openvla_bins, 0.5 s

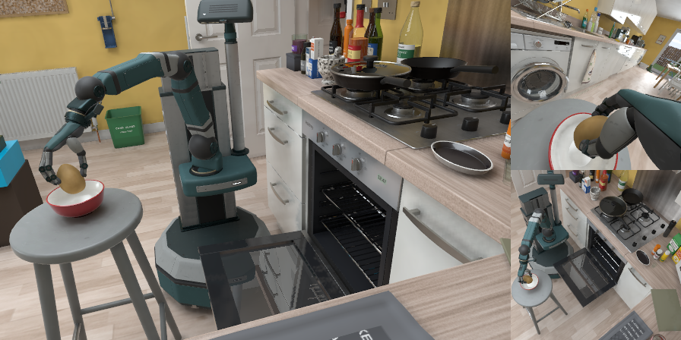R -481 15 951, 25 96 14, -82 29 -49, 48, tips 15 18 124, 21 79 125, 5 85 125. Camera 1255, -5 -90 -44

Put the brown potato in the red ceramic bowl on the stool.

133 163 145 128 128 128 89 128 128 128 128 128 128 128 128 128
